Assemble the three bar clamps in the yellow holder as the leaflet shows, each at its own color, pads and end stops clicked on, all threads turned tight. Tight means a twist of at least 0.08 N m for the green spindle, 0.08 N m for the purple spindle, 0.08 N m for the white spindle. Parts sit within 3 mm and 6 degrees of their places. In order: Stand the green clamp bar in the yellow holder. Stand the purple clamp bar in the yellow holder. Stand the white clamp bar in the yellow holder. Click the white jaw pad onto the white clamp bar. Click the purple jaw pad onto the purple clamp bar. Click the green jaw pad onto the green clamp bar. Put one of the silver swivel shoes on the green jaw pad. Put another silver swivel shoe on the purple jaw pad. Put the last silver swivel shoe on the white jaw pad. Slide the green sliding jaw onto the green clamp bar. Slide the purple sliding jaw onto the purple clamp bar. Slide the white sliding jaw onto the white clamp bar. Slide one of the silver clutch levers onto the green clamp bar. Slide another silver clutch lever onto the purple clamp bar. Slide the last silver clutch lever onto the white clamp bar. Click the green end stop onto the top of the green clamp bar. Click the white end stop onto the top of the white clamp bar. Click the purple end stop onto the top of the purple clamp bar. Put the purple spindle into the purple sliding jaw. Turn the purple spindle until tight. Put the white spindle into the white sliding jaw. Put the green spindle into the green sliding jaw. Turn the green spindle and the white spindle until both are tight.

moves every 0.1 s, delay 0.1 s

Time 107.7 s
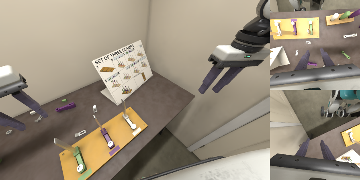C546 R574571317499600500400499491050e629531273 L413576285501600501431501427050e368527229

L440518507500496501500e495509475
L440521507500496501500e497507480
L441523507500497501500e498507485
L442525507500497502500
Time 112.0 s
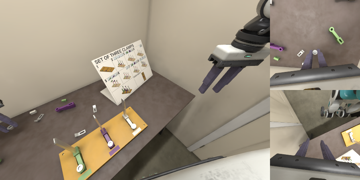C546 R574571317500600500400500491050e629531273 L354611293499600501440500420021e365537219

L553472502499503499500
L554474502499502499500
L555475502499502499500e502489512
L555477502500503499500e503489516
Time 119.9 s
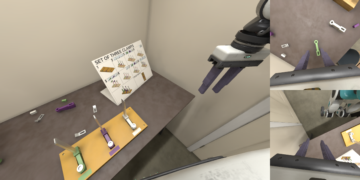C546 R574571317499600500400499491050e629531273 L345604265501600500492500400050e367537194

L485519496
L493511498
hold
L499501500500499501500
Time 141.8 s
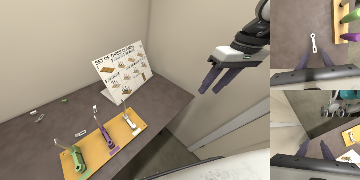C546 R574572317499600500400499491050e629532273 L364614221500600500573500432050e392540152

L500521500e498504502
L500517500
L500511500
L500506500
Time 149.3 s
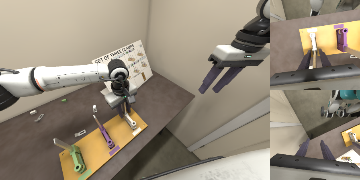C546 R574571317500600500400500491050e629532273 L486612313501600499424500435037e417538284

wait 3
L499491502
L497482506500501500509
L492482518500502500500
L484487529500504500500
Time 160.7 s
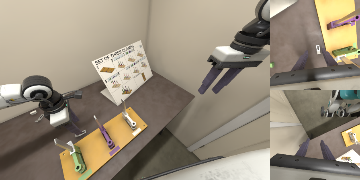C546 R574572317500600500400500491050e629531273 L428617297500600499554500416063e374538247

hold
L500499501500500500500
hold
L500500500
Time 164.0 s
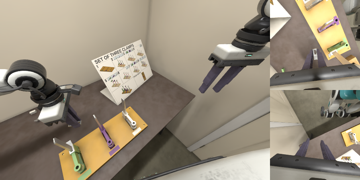C546 R574571317500600500400500491050e629531273 L436600295500600500527500404017e376530250

L526457496499533500500
L526461497499533500500e517480518
L526465497499533500500e517481517
L526469497500533500500e518484516
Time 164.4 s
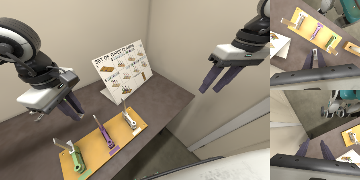C546 R574571317500600500400500491050e629531273 L447581294500600500477500403017e382522257

L524475497500531500500e517487514
L522483497500528500500
L517497498500522499500
L512509499500516499500
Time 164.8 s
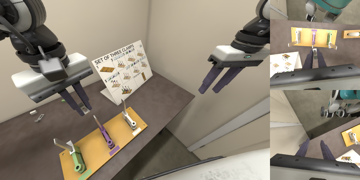C546 R574572317500600500400500491050e629531273 L458570292500600500435500424017e390516264

L506516499500509500500
L503518499500503500500
L501512500
hold
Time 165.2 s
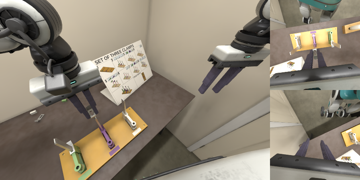C546 R574571317500600500400500491050e629531273 L461576292500600500423500436017e391519266

hold
hold
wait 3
L500506501
L500511501
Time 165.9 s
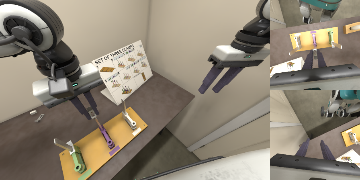C546 R574571317499600500400499491050e629531273 L461577292501600500424500435017e391520266

L500512500
L500510500
L499512500
L499515500
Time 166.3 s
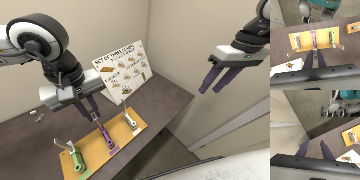C546 R574571317499600500400499491050e629531273 L461582292501600500424500435017e391523267

L500522500
L500529500
L500533500
L500534500e501514502
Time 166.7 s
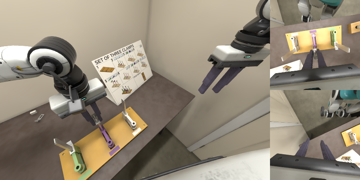C546 R574571317499600500400499491050e629531273 L461592292500600500424500436017e390528267

L500532500500500500500
L500528500
L500521500
L500514500
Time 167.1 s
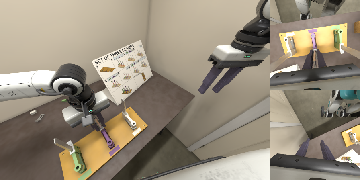C546 R574571317499600500400499492050e629531273 L461605292500600499424500436017e390534268

L501506499
hold
L500500500
hold
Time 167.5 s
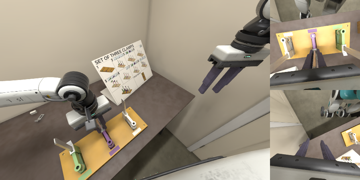C546 R574571317499600500400499491050e629531273 L461610292500600500424500435017e390536268

L500500500500500500516
hold
hold
hold
hold
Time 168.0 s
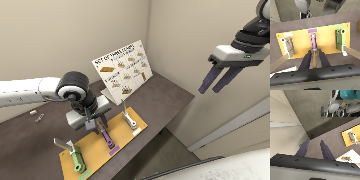C546 R574571317500600500400500491050e629531273 L461610292500600500424500436033e390536268

hold
L498491502500499500500
L495482504500496500500
L487481511500488500500
L478485519500481500540
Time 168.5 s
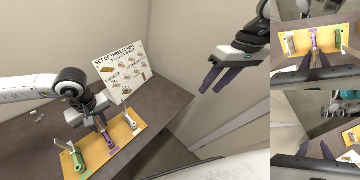C546 R574571317499600500400499491050e629531273 L460606293500600500425500434033e390534267

L469492525500474500540
L462499528500469500540
L460503526500467500540
L459505524500466501536e489499487
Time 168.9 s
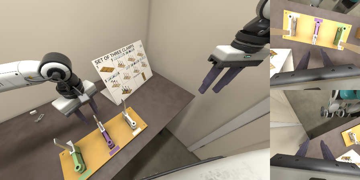C546 R574571317499600500400499491050e629531273 L447602303501600500456500410056e384533262

L458506522500466501500
L458506520500467501500
L457507517501467501500
L457506514501467501500
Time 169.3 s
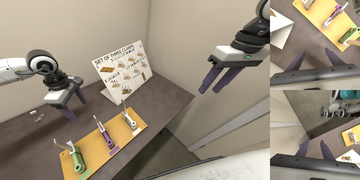C546 R574572317499600500400499491050e629531273 L429604313500600499507499400092e380534256

L457505511501467500500
L456506509501467500500
L455506507500467501500
L454506505500467501500
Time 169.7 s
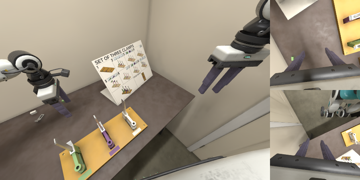C546 R574572317499600500400499491050e629531273 L409607318501600500555500417092e376536250

L453506502500468501500
L453506499501468500500e494499488
L453506496501467500500
L454507494500468501500
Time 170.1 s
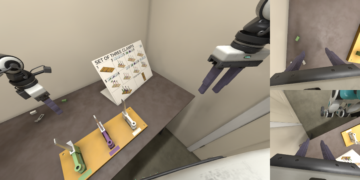C546 R574572317499600500400499491050e629531273 L391610319500600499586499449092e373537245

L460509493500473501500
L467509494500479501500
L479510496500486501500
L490510498500493500500
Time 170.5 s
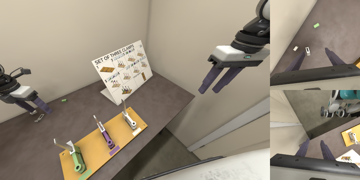C546 R574572317499600500400499491050e629531273 L372613316500600500600500492092e371538241

L497506499
hold
hold
L500500500
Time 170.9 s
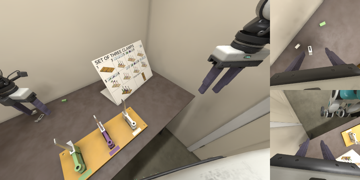C546 R574572317499600500400499491050e629531273 L368616315500600500600500502092e371539241

hold
hold
L500507502
L500514503501501501500
L500520502
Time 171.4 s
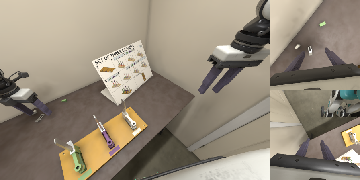C546 R574572317499600500400499491050e629531273 L368618315500600500600500501092e371540241

L499522501
L499519501
L500513500
L500507500500500500500
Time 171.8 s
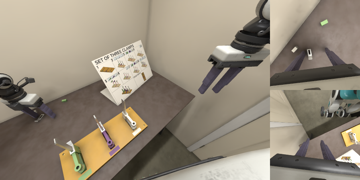C546 R574572317500600500400500491050e629531273 L367627316499600500600501501092e372543242

hold
hold
L500500500500500500460
L500500500500500500460
L500500500500500500460
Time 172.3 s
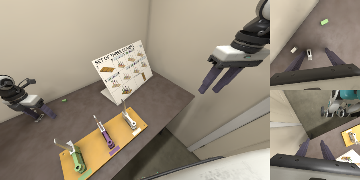C546 R574572317500600500400500491050e629531273 L367628316500600500600500501092e372543243

L500500500500500500460
L500500500500500500460
L500500500500500500460
L500500500500500500478
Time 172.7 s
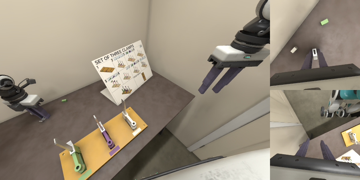C546 R574572317500600500400499491050e629531273 L367628316500600500600500501018e372543243

hold
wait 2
L503493500500501500500
L508486500500505500500
L521481500500512500500
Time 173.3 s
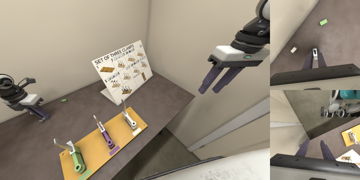C546 R574572317500600500400500491050e629531273 L368626316500600500600500499017e372543242

L534479499500520500500
L545477498500527500500
L553475498499531500500e502489506
L556475498499532500500e505488510
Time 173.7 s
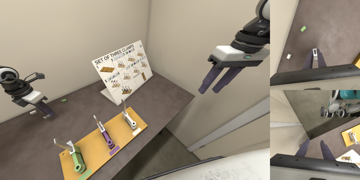C546 R574572317500600500400500491050e629531273 L385616315499600501594501465017e371540241

L556477498499533499500e507490514
L556477498499533499500e509491517
L557476498499533499500e512491521
L557476498499533500500e515491524
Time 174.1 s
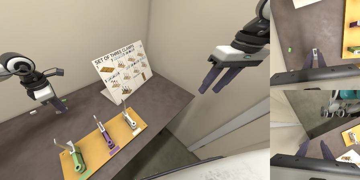C546 R574572317500600500400500491050e629531273 L410605315499600501565501424017e374535247

L556477498499533500500e518490526
L556477498500533499500e520487525
L556477498500533499500
L556477498500533499500
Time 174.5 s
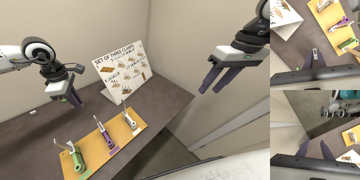C546 R574571317500600500400500491050e629531273 L435595314499600501519501402017e382530258

L556476498499533499500
L556477498499533500500
L556477498500532500500
L556477499500532499500
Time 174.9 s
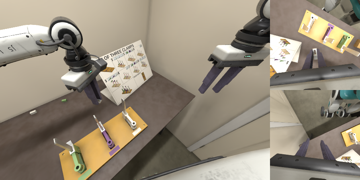C546 R574571317500600500400500491050e629531273 L457585314500600500473500404017e396524271

L553479498500531499500
L545485498500527500500
L536490499500521500500
L522499500500513499500
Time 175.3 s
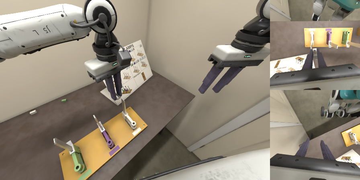C546 R574571317500600500400500491050e629531273 L482576313499600499430499429017e414520281

L510507500500506499500
L503507500
hold
L500500500501500500500
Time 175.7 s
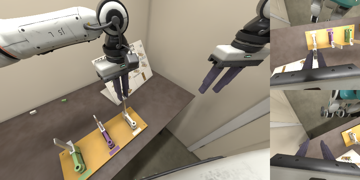C546 R574571317500600500400500491050e629531273 L487578313500600499424500435017e419521283

hold
hold
hold
hold
L499505500499500500500
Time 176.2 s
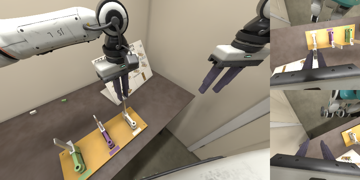C546 R574571317499600500400499491050e629531273 L486578313500600500424500435017e418521283

L498510500
L498511501
L499509500
L500512499
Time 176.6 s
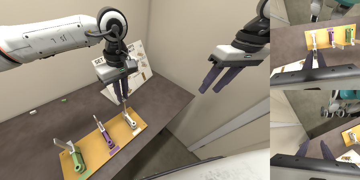C546 R574571317500600500400500491050e629531273 L486581313500600499424499435017e418523283

L501516500500500499500
L500523500
L500529500
L500533500e498513501
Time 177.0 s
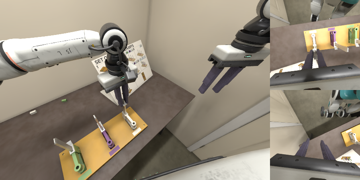C546 R574571317499600500400499491050e629531273 L486590313501600499424500435017e417527283

L500534500
L500532500
L500527500
L500520500
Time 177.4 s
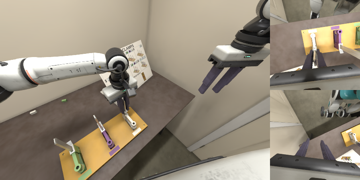C546 R574571317499600500400499491050e629531273 L486603313501600499424500435017e416534284

L500513500
L500506500
hold
hold
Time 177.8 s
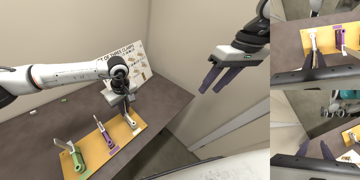C546 R574571317500600500400500491050e629531273 L486610313501600499424500435017e417537284

L500500500500500500516
hold
hold
hold
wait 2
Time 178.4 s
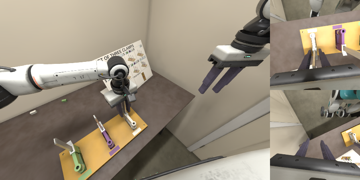C546 R574571317500600500400499491050e629531273 L486610313501600499424500435033e417537284

hold
hold
L498492502500499500500
L494483506500498500540
L483479515500494501540
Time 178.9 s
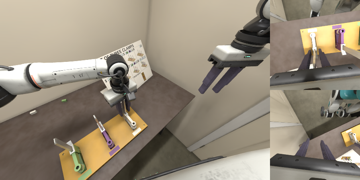C546 R574571317500600500400499491050e629531273 L486608313501600499424500435033e416536284

L472480522501490501540
L461481524501486501540
L451482522501483502540
L445485516501482502531
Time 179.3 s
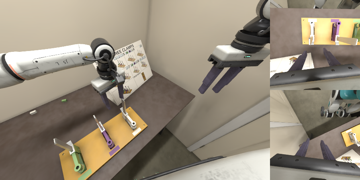C546 R574571317499600500400499491050e629531273 L471598323499600500437500422085e410532281

L443488509501481502500
L441492502501481502500
L441496498501482503500
L441500496501482503500
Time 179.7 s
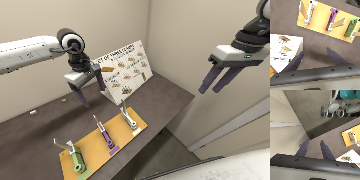C546 R574571317499600500400499491050e629531273 L448594326497600501459500409105e397529273

L441503495501482502500
L441508495500482502500e475500474
L441512497500482503500
L443514503500483503500
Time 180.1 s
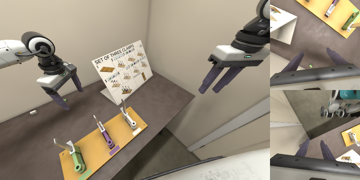C546 R574571317499600500400499491050e629531273 L422595323494600501486500401105e384529261

L445518507500483502500
L447522514500483502500
L452524520500483503500
L462525523500486503500
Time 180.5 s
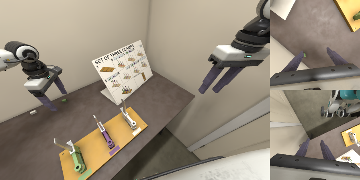C546 R574571317499600500400499492050e629531273 L394604327491600498516499401105e380533256

L472524522500490502500
L483520516500494501500
L493515509501497501500
L499509504
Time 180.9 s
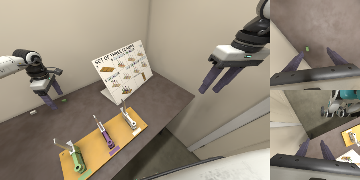C546 R574571317500600500400500491050e629531273 L383614335490599495530499405105e385538263

hold
L500500501
hold
hold
hold
